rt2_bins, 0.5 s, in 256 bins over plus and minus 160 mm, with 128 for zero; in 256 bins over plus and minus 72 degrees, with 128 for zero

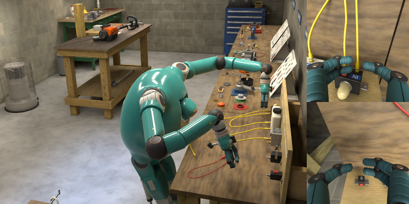R 438 -346 104, 41 -10 -90, 2 99 -10, 21, tips 0 -20 129, 12 18 130, -12 18 130. L 543 356 94, 3 -22 -97, -3 97 -22, 21, tips 0 19 129, 12 -19 130, -12 -19 131. Base. Camera 520 -1679 954, -30 88 -38, 95 31 -3

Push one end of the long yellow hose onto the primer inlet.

0 128 128 128 128 128 128 213 128 128 128 128 128 128 128 128 128 111 92 129 168 131 127 213 128 128 128 128 128 128 128 128 128 128 128 128
